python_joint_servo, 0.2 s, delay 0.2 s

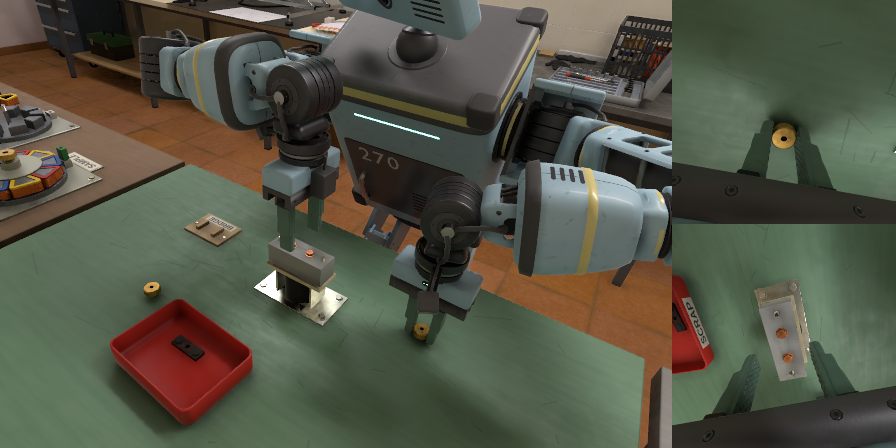R joints 132 15 -84 100 102 -97 -3, 443 -4 128, 1 0 -100, -100 1 -1, 54. L joints 137 48 -109 127 95 -78 76, 405 193 16, 0 -1 -100, -1 -100 1, 24. Torso joints 361. Base. Camera 855 302 502, -70 -42 -57, -55 83 6
right.servo_j([2.305, 0.253, -1.461, 1.745, 1.782, -1.691, -0.048])
right.gripper.move(0.054)
left.servo_j([2.396, 0.842, -1.902, 2.225, 1.665, -1.358, 1.329])
left.gripper.move(0.024)
torso.move(0.361)
base.move(0.000, 0.000, 0.000)

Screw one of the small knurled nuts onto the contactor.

right.servo_j([2.296, 0.307, -1.470, 1.741, 1.772, -1.692, -0.216])
right.gripper.move(0.039)
left.servo_j([2.443, 0.843, -1.858, 2.216, 1.741, -1.404, 1.325])
left.gripper.move(0.016)
torso.move(0.362)
